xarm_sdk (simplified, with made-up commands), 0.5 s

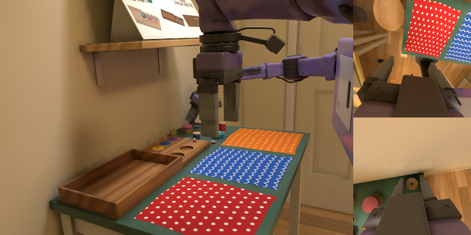R 661 -513 35, 49 -9 -87, -16 -99 1, 41. L 360 250 231, 0 0 -100, -17 -99 0, 94. Base. Camera 252 758 373, 34 -91 -24, -94 -34 -5
right.set_servo_cartesian([660.9, -512.8, 34.7, 179.5, -29.9, -9.2])
right.set_gripper_position(371)
left.set_servo_cartesian([360.0, 249.8, 231.5, -179.8, 0.0, -9.5])
left.set_gripper_position(850)
base.move(0.0, 0.0, 0.0)

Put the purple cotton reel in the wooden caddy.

right.set_servo_cartesian([662.0, -513.1, 34.0, 179.5, -30.0, -9.1])
right.set_gripper_position(354)
left.set_servo_cartesian([359.7, 249.8, 231.6, -179.8, 0.0, -9.5])
base.move(-0.2, 0.0, 0.0)
